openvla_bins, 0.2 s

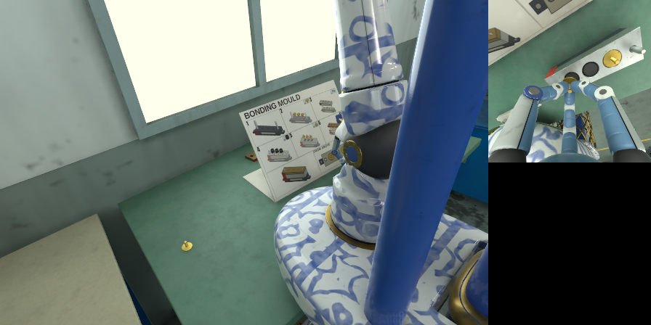R 321 5 802, 12 85 51, 91 11 -39, 3, tips 0 -9 145, 9 5 146, -8 4 146. Base. Camera 1375, -12 -85 -52

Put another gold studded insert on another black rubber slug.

129 131 130 128 128 128 0 128 128 128 128 128 128 128 128 128 128 128 128
